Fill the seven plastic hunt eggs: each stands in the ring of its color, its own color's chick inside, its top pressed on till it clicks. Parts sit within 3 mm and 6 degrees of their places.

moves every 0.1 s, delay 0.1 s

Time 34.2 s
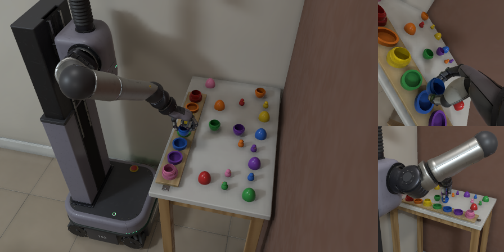C544 R494724474501600500600499502036t512515604i520563605m506563605r492536547e430637430

R492515491499499501500
R496509496
hold
hold
hold
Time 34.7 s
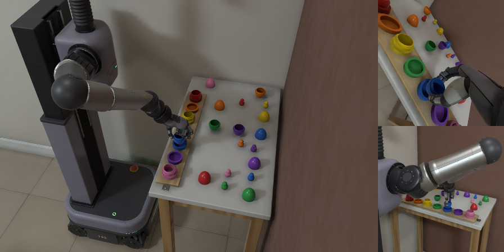C544 R491729471500600500600500503036t512515604i520563605m506563605r492536547e425641425

hold
R501506501
R501511501
R501514501i500495500m499494499
R500512501t500508499i500496500m499496499
R500508501t500503500i500499500m500499500
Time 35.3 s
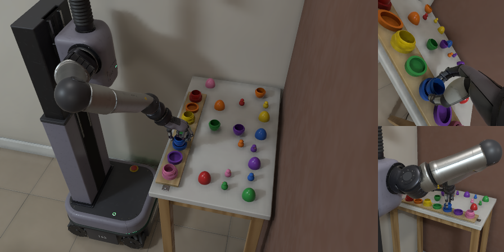C544 R491732471500600500600500503036t512515604i520563605m505564605r492536547e426643425

Rt500499500i500501500m501501500
R500502501t500498500i500502500m501502500
Rt500497500i500503500m500503500
Rt500497500i499504500m500503500
hold
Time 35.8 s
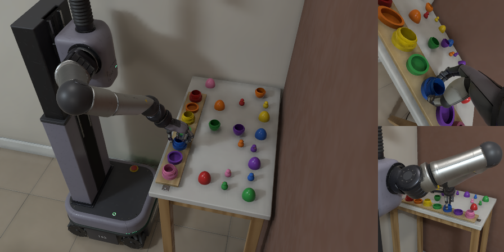C544 R491734471500600500600500503042t512512604i520566605m506567605r492536547e427645425

Ri500502500m500502500r500499503
Rr500498505
R500497501t501496500i501503500m500504500r500498506
R500487501r500499505
R502477503500501500500i500503500
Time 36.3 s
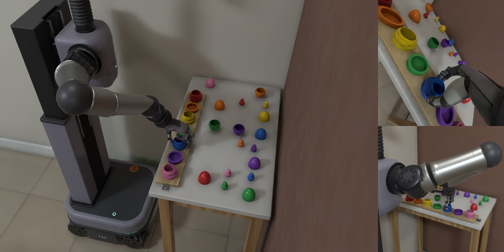C544 R491733471500600500600500503049t512509604i520570606m506570605r492534553e427645424

R515477512500504500500r500500502
R531485524500508500500
R545493534500511500500
R552498540500512500500
R553499542500512500500
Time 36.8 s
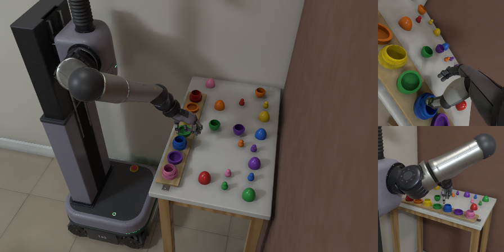C544 R500727477500600500600500495053t513506604i520572606m506572605r492534555e435639430

R551499541500512499500
R547499539501512499500
R542501535501512499500
R532505527501513499500
R522508519500512499500
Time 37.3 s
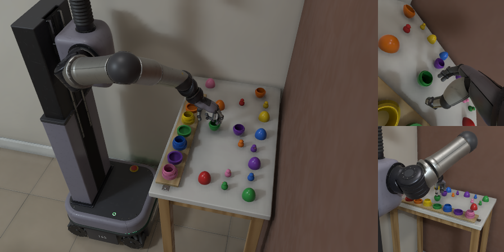C544 R519727492500600500598500478053t513506604i520572606m506572605r492534555e456639448

R512507511500509499500
hold
R502501503500502500500
hold
hold
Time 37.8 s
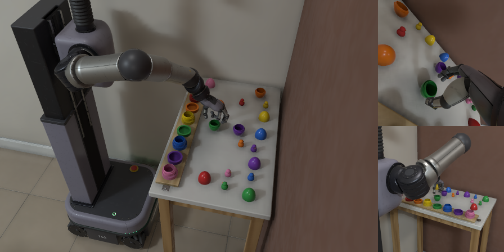C544 R524730495500600500595500469053t513506604i520572606m506572605r492534555e462642455

hold
R499509500
R499518500
R499522500
R500518500t500505500i500496500m500496500
R500511500t500513500i500489500m500488500
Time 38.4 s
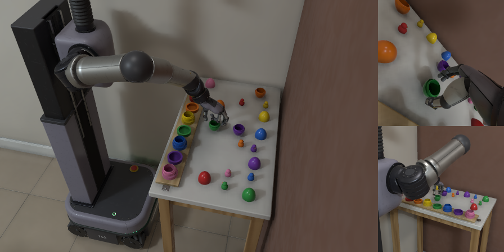C544 R524734495500600500595500469053t513506604i520572606m506572605r492534555e464644455

R500506501i500489500m500488500
R499503501t500508500i500492500
R499500501t500503499i500500499m500500499
R497490501t501508498i499499499m499499498r500500498
R494480499t501511498i499498499m499497498
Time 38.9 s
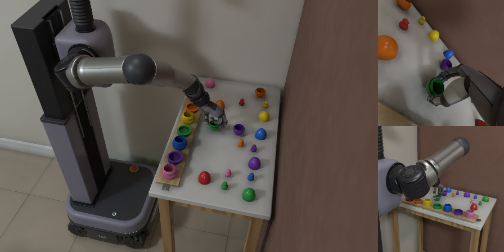C544 R524737495500600500595500469038t513513605i520564606m506564606r492534555e465646456

R481474495r500500497
R464477491t500510499i500494499m500493499
R450485487i500493499r500500498
R444492486r500500498
R445497487t500511499r500500498
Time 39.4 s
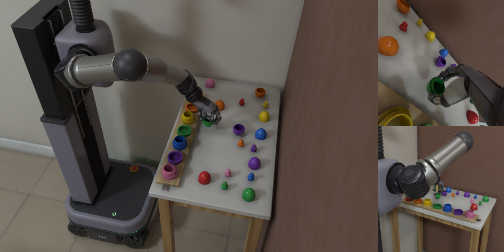C544 R515729493500600500595500469036t513515604i520564605m505564605r492534552e458639451

R451499488
R460500491i499496500m500495499r500500498
R470500493
R481500496
Rt500511498i500495499r500501499
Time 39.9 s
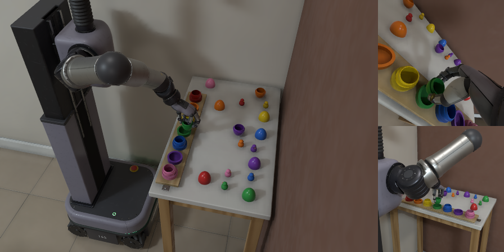C544 R497729488500600500595500469036t513515605i520564605m505564605r492534549e450636443

R496499500
hold
hold
Rr499501499
R500501501
R500506501
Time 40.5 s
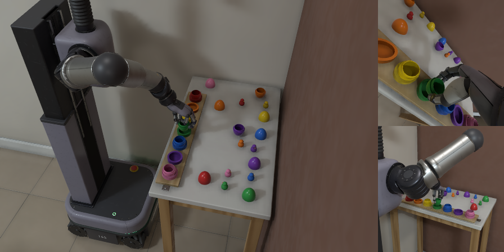C544 R495729487500600500595500469036t513515605i520564605m505564605r491535548e448636442

R500512501
R500513501
R500512501t500508499i499496500m500496499
R500508501t500503500i500499500m500499500
Rt500499500i500501500m500501500
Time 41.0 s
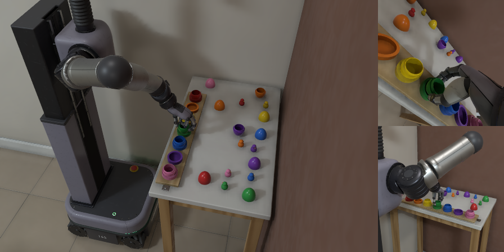C544 R495733487500600500595500469036t513515605i520564605m505564605r491536547e450638442

Rt500498500i500502500m500502500
Rt500497500i500503500m500503500
Rt500496500i500504500m500504500
hold
Rr500499503
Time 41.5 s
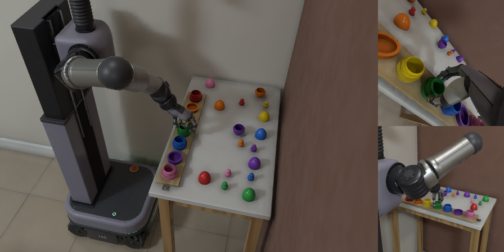C544 R495734487500600500595500469044t512511605i520568605m505568605r491536547e451639442

Rr500499504
R499498501t500497500i500503500m500503500r501499505
R499488501r501499505
R503477501r500499504
R520477502e494489503
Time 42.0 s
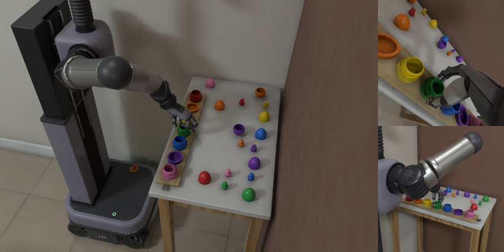C544 R495732487500600500595500469051t512507605i520571605m505572605r492534553e451639442

R539484503e505495509
R556493503r500500501e517503516
R564498503e523507520
R566499503e525509522
R566499504e526512523
